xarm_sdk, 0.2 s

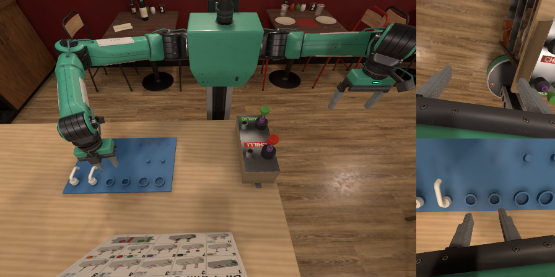R 626 -437 141, 0 0 -100, -18 98 0, 42. L 501 400 317, 0 0 -100, 0 -100 0, 110. Base. Camera 987 -64 758, -62 -1 -79, -1 100 -1
right.set_servo_cartesian([625.7, -436.7, 141.2, 179.8, 0.1, -169.7])
right.set_gripper_position(327)
left.set_servo_cartesian([501.3, 399.7, 317.5, -180.0, 0.1, 0.1])
left.set_gripper_position(850)
base.move(0.0, 0.0, 0.0)

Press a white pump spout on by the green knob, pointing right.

right.set_servo_cartesian([631.9, -489.6, 129.4, 179.8, 0.1, -173.6])
left.set_servo_cartesian([501.4, 400.0, 317.1, -180.0, 0.1, 0.1])
base.move(0.2, 0.0, 0.0)
